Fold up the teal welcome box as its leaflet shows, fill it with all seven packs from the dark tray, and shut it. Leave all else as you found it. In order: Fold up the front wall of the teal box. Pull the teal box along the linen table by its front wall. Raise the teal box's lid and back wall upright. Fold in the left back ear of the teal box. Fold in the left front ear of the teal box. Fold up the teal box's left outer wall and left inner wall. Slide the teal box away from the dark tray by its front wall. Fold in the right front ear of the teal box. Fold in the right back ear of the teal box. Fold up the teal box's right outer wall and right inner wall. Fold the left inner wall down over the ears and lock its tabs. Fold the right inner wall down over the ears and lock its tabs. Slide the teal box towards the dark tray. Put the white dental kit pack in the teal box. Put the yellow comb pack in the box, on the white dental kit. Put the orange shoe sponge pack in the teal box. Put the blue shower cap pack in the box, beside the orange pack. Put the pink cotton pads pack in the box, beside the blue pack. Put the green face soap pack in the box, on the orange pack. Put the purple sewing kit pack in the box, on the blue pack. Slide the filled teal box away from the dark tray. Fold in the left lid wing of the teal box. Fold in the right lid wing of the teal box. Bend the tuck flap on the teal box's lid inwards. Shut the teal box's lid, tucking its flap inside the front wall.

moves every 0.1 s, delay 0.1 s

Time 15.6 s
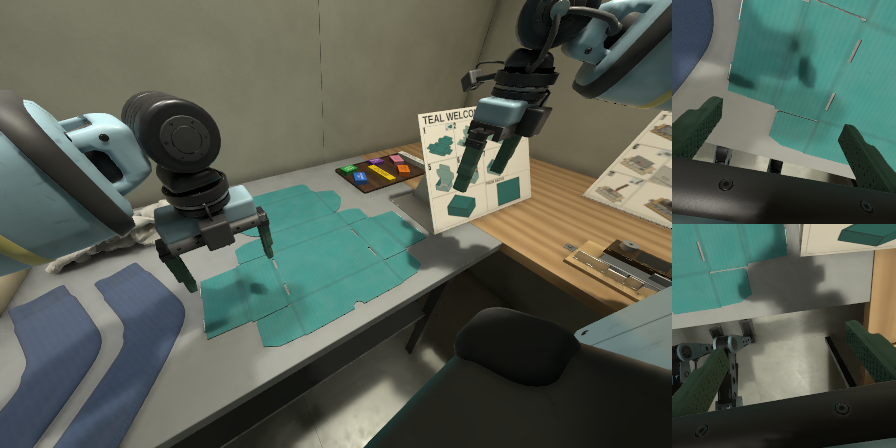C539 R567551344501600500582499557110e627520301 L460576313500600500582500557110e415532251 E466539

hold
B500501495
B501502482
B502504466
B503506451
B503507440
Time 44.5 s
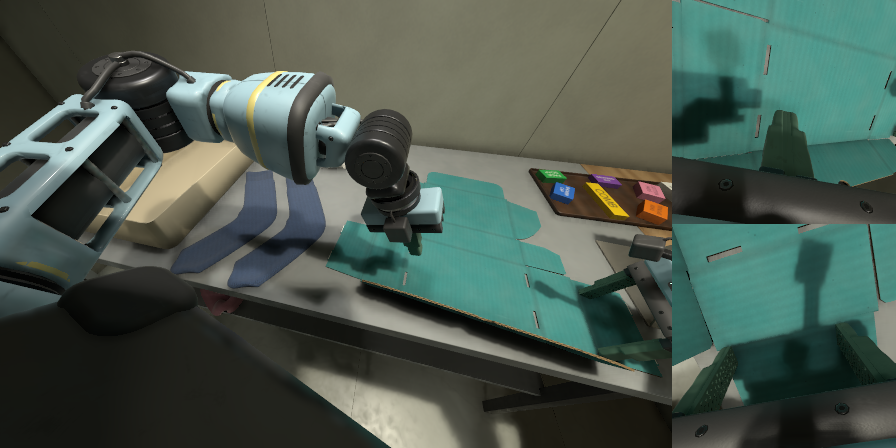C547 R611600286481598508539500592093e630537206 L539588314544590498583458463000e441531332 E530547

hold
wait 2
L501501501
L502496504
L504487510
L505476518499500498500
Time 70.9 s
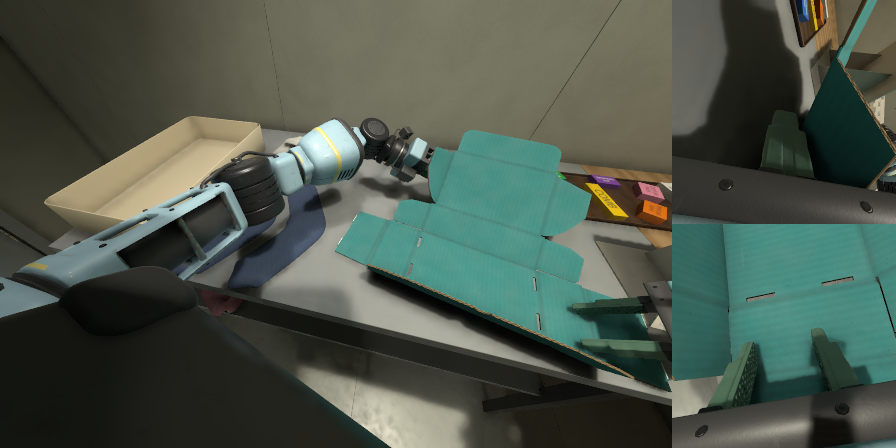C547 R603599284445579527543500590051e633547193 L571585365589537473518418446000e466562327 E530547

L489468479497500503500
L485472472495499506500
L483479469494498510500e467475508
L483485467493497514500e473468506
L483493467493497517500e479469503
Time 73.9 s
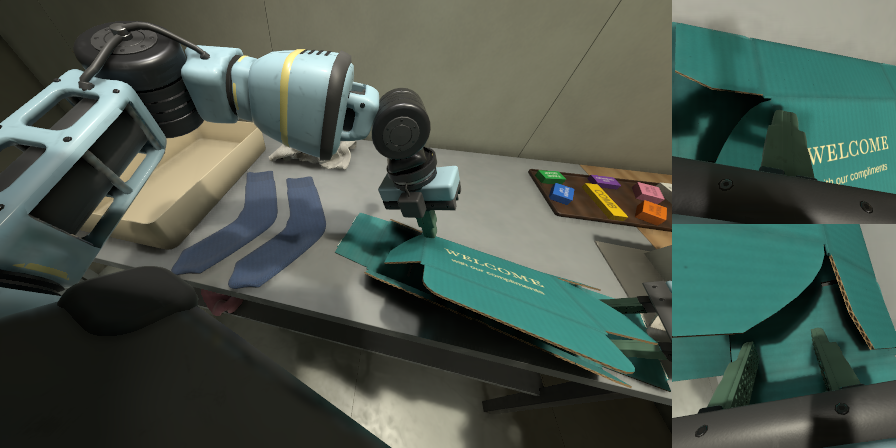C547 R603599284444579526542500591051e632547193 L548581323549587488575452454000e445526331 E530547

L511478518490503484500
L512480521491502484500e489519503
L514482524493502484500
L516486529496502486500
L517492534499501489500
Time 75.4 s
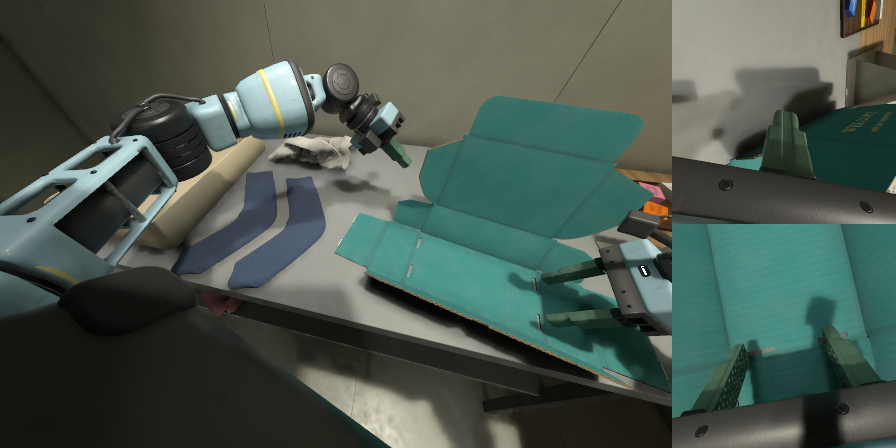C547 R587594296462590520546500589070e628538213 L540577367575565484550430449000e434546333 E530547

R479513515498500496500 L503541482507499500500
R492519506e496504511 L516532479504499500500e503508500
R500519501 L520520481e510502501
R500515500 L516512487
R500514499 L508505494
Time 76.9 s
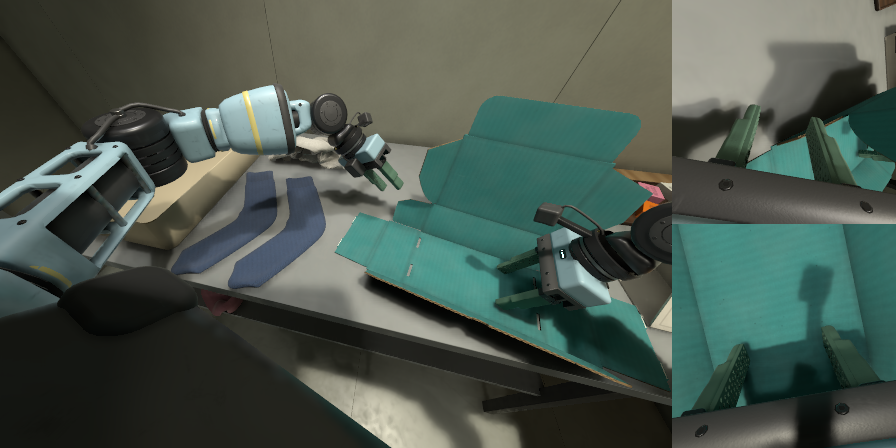C547 R580600302466593518546500589069e625539221 L534584359567573488548445432050e429544333 E530547

L495480492509512509500e507477500
L496482491508512509500
L498482490508512509500
L500483487509512510500
L503482485509513510500
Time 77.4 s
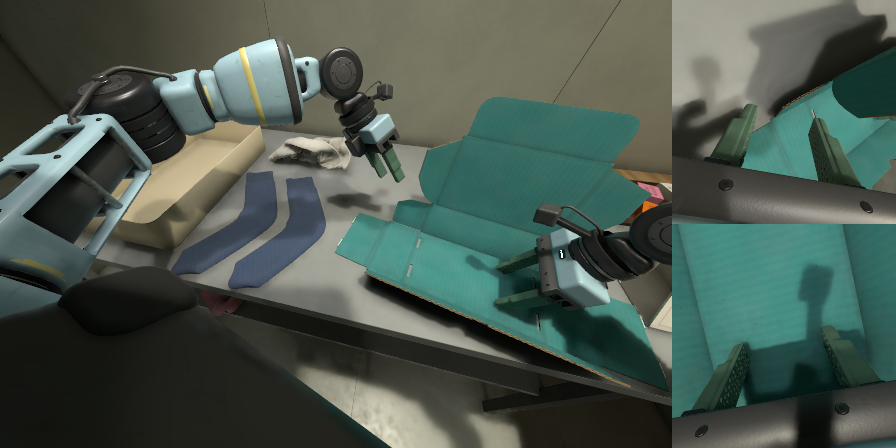C547 R580600302466592518546500589069e625539221 L532573353551585488538465414050e434533332 E530547

L507483483508512509500
L510484482508512509500
L516489483508511508500
L521494487507509507500
L524501494504506505500e531490495
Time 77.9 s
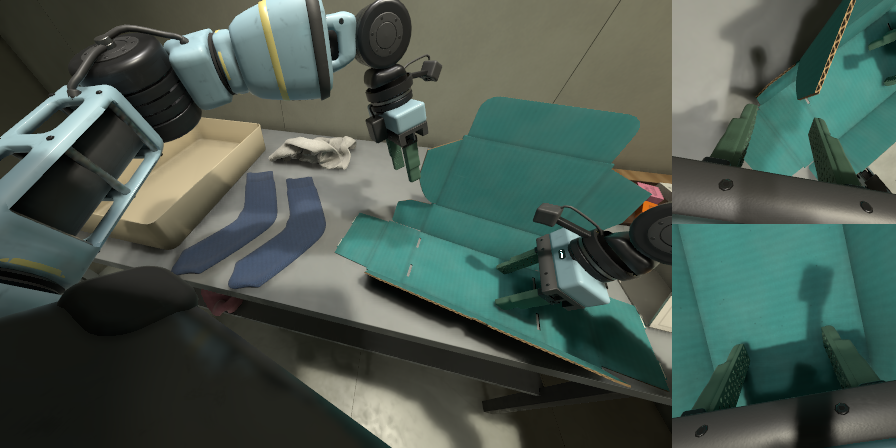C547 R580600302466592518546500589069e625539221 L539565344535593493523484404050e446525331 E530547

L524506501
L522508504
L517507504
L510505503
hold
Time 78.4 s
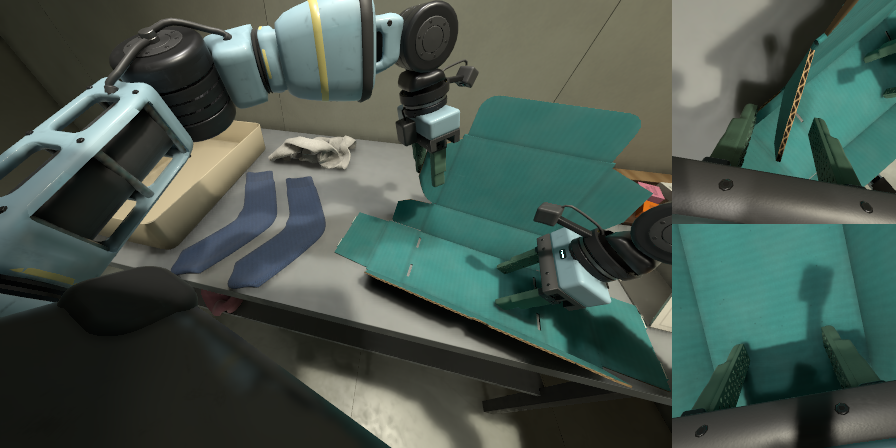C547 R580600302466592518546500589069e625539221 L548568344533594493521486403050e456525329 E530547

hold
L501501501500500500460
L501501501500500500460
L501501501500500500460
L501501502500500500464
hold
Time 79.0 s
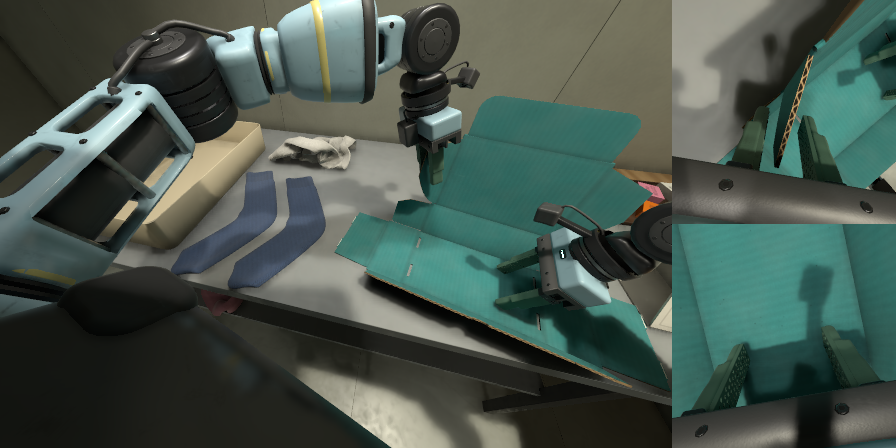C547 R580600302466592518546500589069e625539221 L549568344533594493521486403022e457525329 E530547

hold
hold
hold
hold
hold
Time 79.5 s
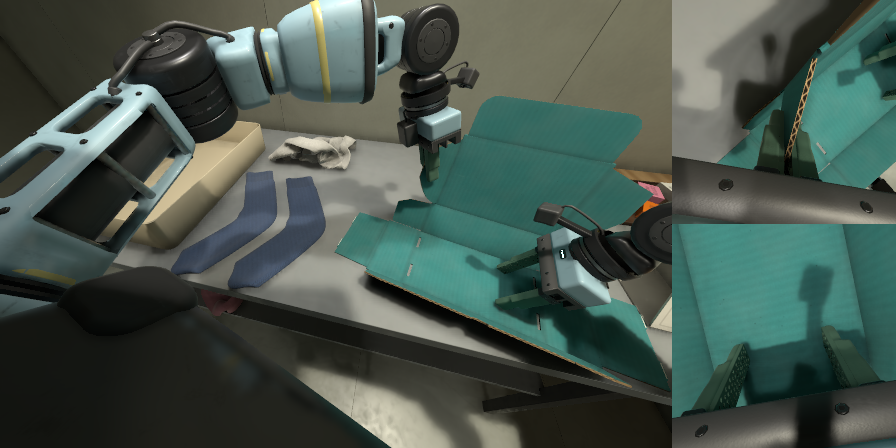C547 R580600302466592518546500589069e625539221 L549568345534594493521485403002e457525329 E530547

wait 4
L501500502
hold
hold
L501498503494500503500
L502497504488499506500
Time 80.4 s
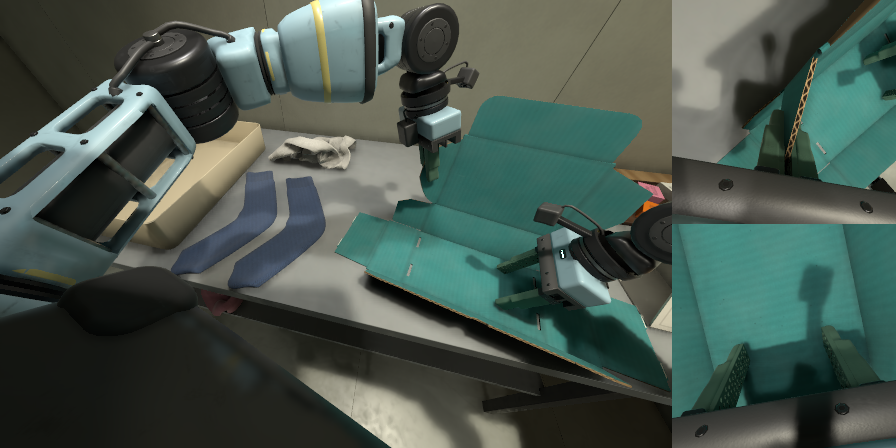C547 R580600302466592518546500589069e625539221 L549568345533594492521484403002e457525329 E530547

L502497504486499508500
L501497502486500508500
L499497499486501508500
L498498496486501507500
L498499496491501505500
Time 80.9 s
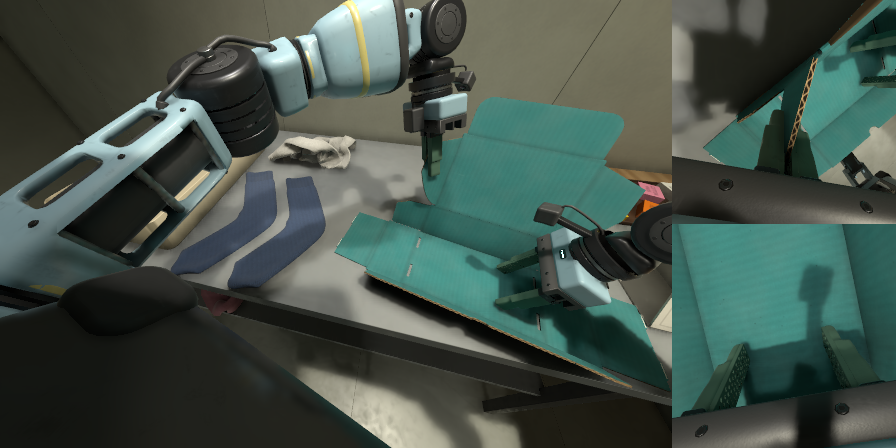C547 R580600302466592518546500589069e625539221 L549567345520592467526462411002e473528324 E530547

hold
L500499498
hold
hold
L499500496495500502500
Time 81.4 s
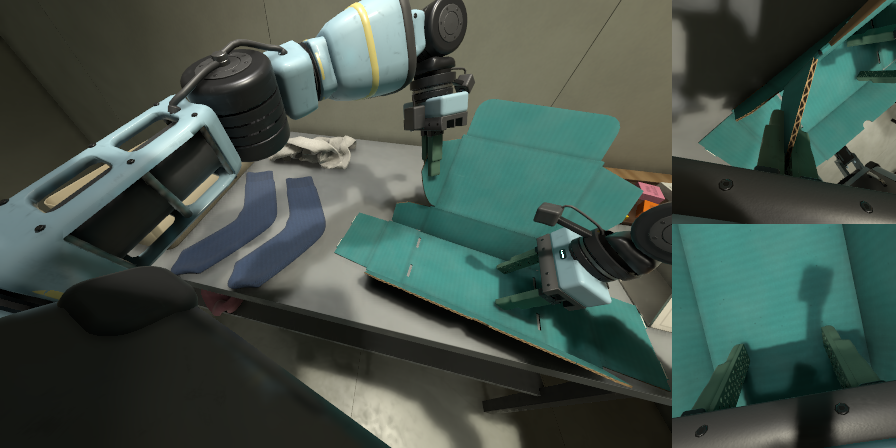C547 R580600302466592518546500589069e625539221 L549566345519592465526461412002e475528324 E530547

L498501493492500504500
L498501494
hold
L500501497
L500501497497502500500
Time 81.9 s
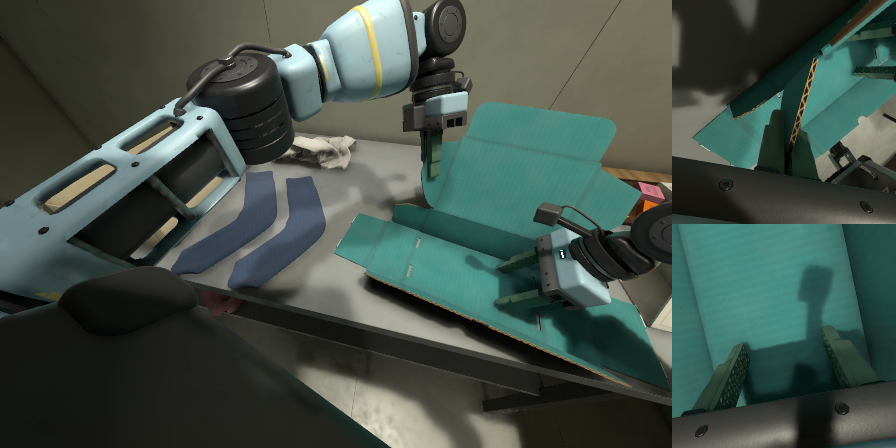C547 R580600302466592518546500589069e625539221 L548566344517591461528458414002e476529323 E530547

L499501498500506496500
L498501499503511492500
L498501500504513490500e482500507
L498501501504513489500
L498501502504514489500
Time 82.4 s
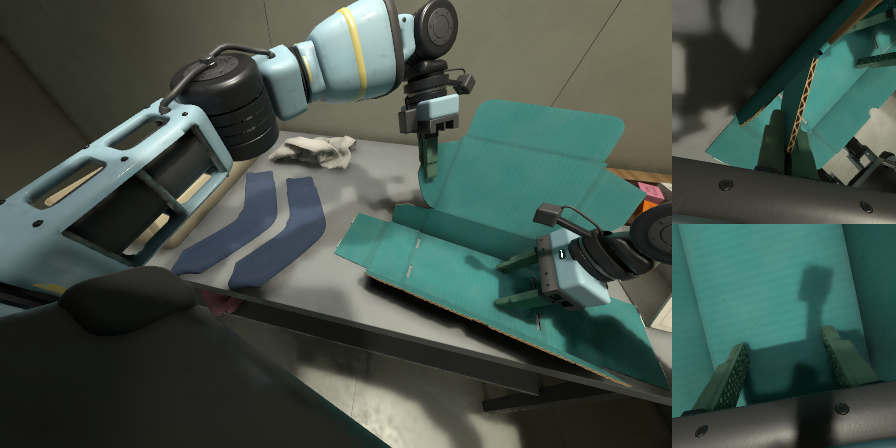C547 R580600302466592518546500589069e625539221 L547567344523591465507462408002e469530327 E530547

L498501502503515490500
L499501502503515490500
L499501502503515490500
L499501503503516491500
L500501503503516491500
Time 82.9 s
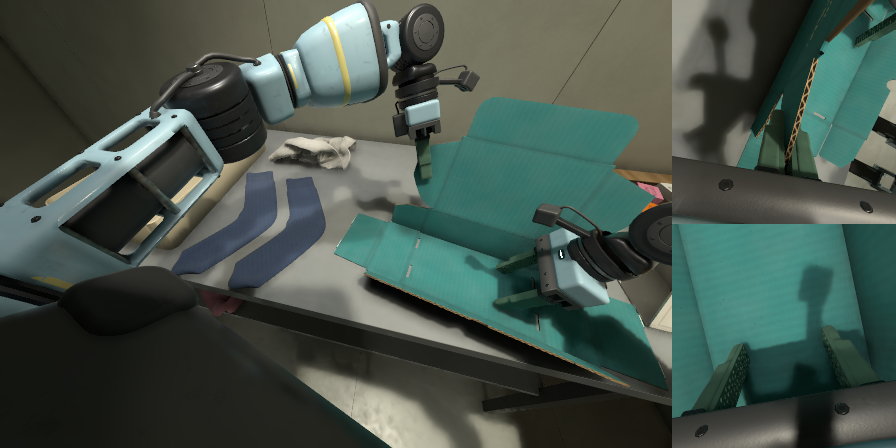C547 R580600302466592518546500589069e625539221 L546568345528589464474471408002e465533329 E530547

L500501504503516491500e498500501
L501501504502516492500e501502499
L501501505502516492500e504503499
L502501505503517492500
L502501505503517493500
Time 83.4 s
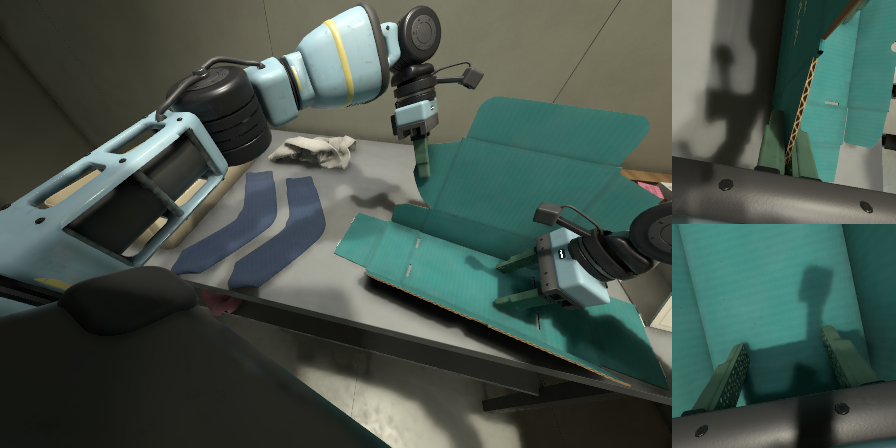C547 R580600302466592518546500589069e625539221 L547568346527588462444482419002e468533328 E530547

L502501504503516494500
L502500505504516494500
L503500505504517494500
L503500504504517494500
L503500504505517495500
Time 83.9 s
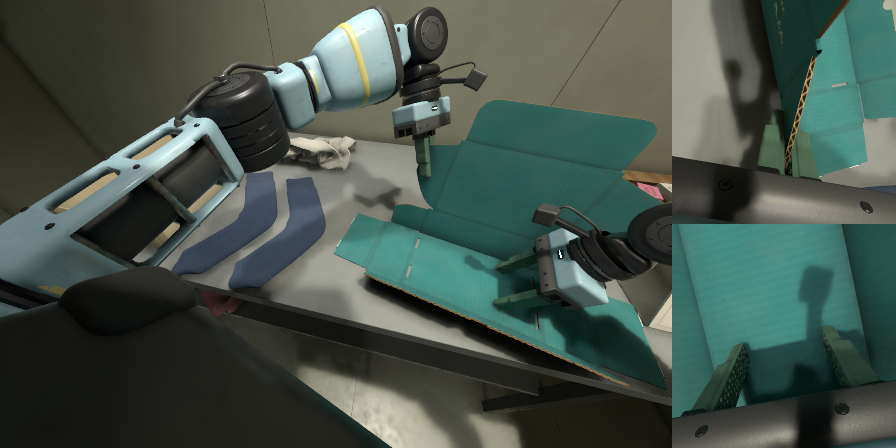C547 R580600302466592518546500589069e625539221 L548568347523589460422492438002e473534326 E530547

L503500504505517495500
L504500504505516495500
L503500504503510497500
hold
hold
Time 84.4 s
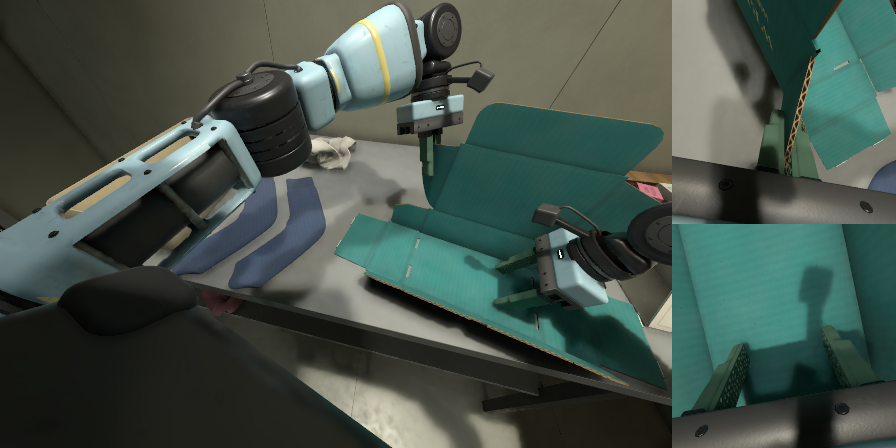C547 R580600302466592518546500589069e625539221 L549568347517590460409499459002e482533321 E530547

L500501503501500498500
hold
hold
L498502503498493500500
L496503503496486502500
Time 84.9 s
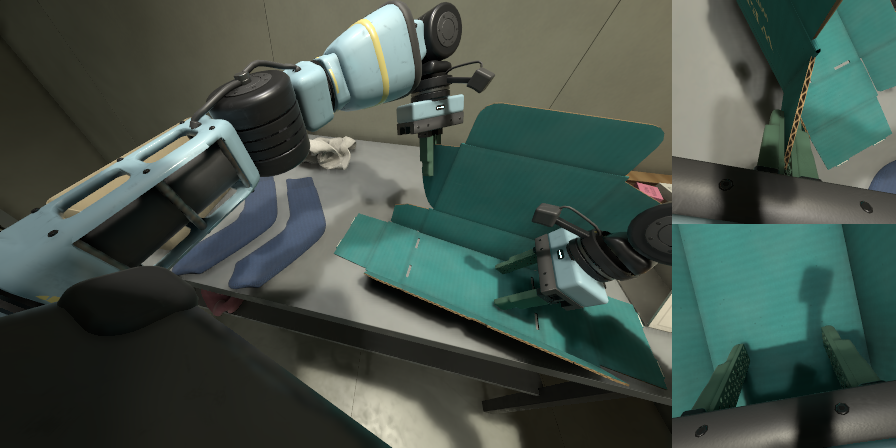C547 R580600302466592518546500589069e625539221 L549568347519590461411499455002e479533323 E530547

L496503503495483502500
L496503503495483502500e480502510
L497503503495483503500
L497503503495483503500
L498503503496483504500
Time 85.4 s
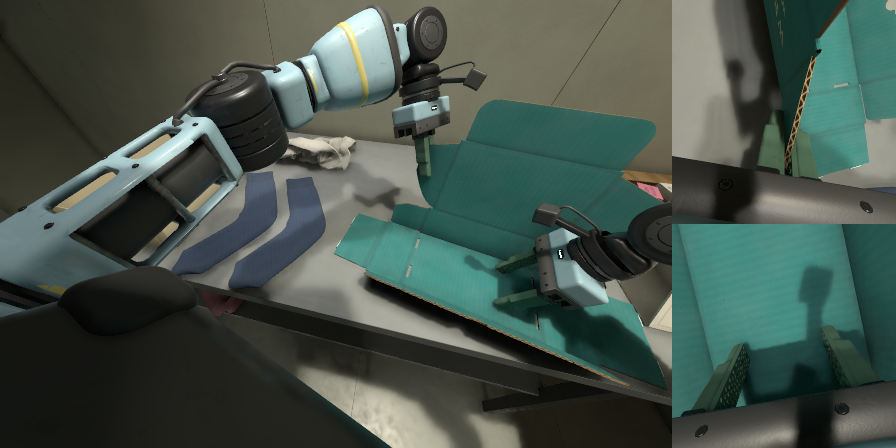C547 R580600302466592518545500589069e625539221 L547568347525588461429489430002e472534326 E530547

L498503504495483504500
L499503505494484505500
L500503506493484506500
L501503506493484507500
L502503506494485507540
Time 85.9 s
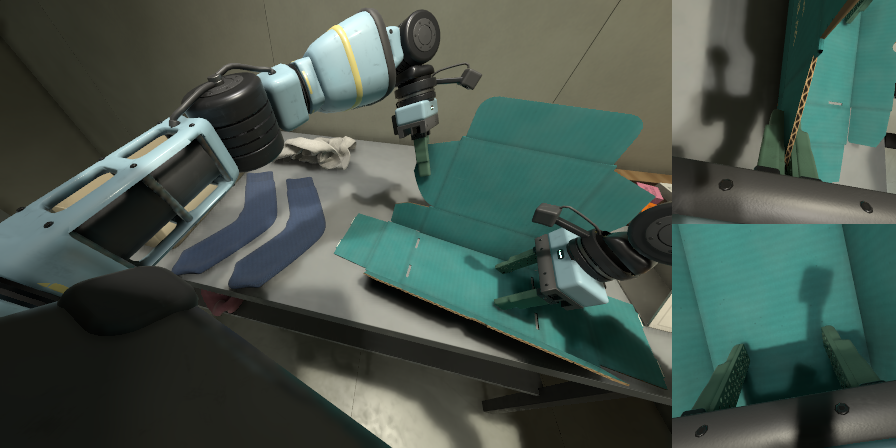C547 R580600302466592518545500589069e625539221 L548569349527587460454475415002e472534326 E530547

L501503505496490504540
L501503503498496501540
L501502501500499500528
hold
hold
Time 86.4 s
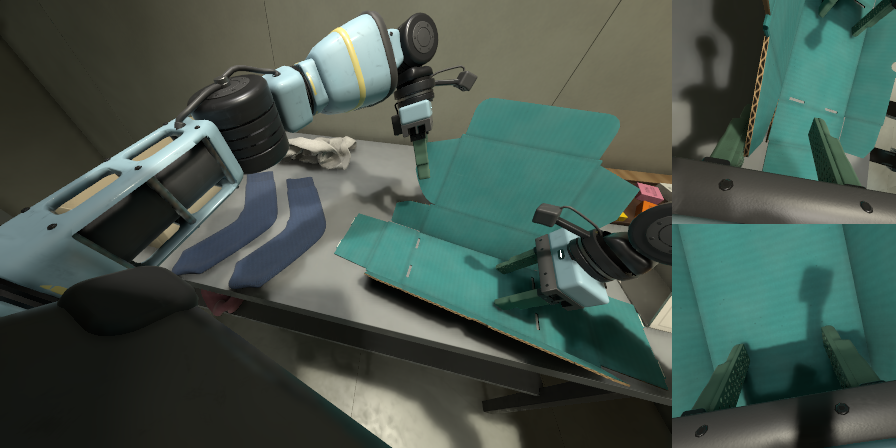C547 R580600302466592518546500589069e625539221 L548569350528587459463471412050e473535326 E530547

L500501502
L492498506
L482496511
L476497515498496500500e477497508
L476500516496492499500e472499509
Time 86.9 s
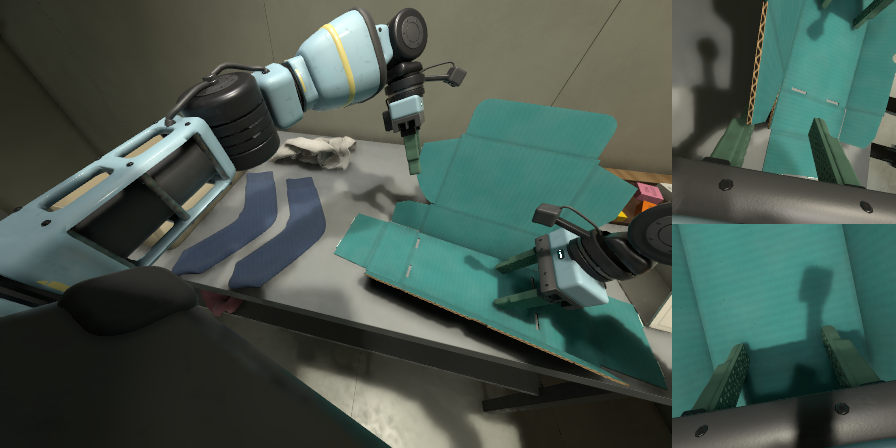C547 R580600302466592518546500589069e625539221 L542568352528587459463471412050e469534327 E530547

L483505514495488498500
L492511510494485498500
L497514507494483498500
L499515507494482498460
L499515507493482498460
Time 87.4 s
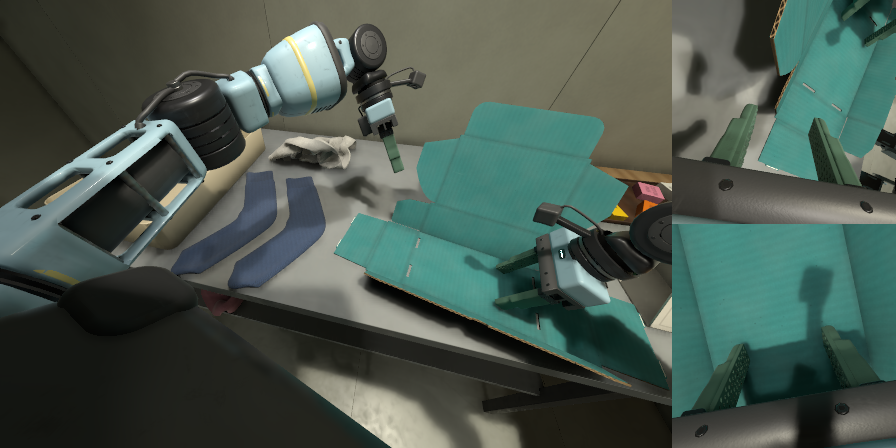C547 R580600302466592518546500589069e625539221 L535572358544581461489462408043e453539332 E530547

L499515507493482498460
L498514507494483497471
L498515507494483497500
L499515506494483498500e479507501
L499514506493483498500
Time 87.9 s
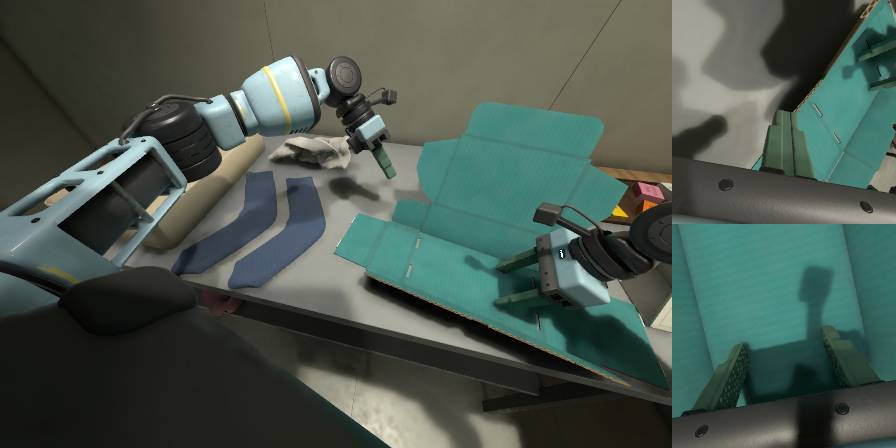C547 R580600302466592518546500589069e625539221 L534580361559575469516451414000e441545333 E530547

L499513506493482497500
L500514505494482498500
L501513503494483498500
L502513501494483498500
L503514500494483498500
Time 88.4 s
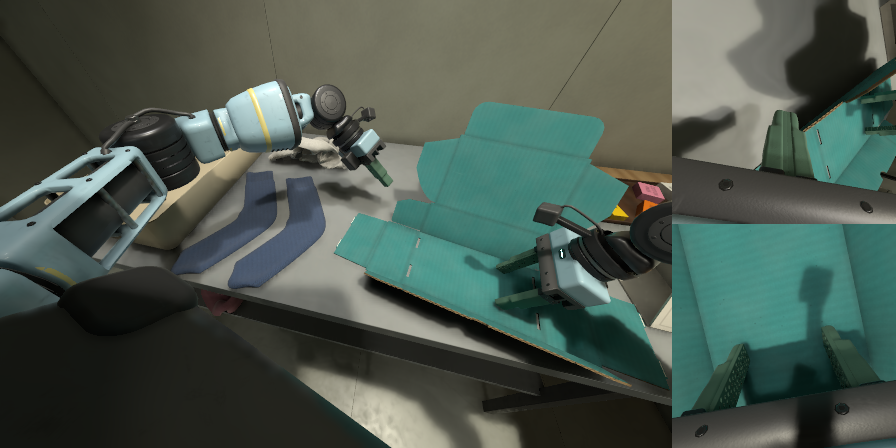C547 R580600302466592518546500589069e625539221 L534587362570569482540440430000e430549333 E530547

L507513498494483497500
L514515492495487498500e496502499
L520516488497491499500e506499501
L522513487
L517510490
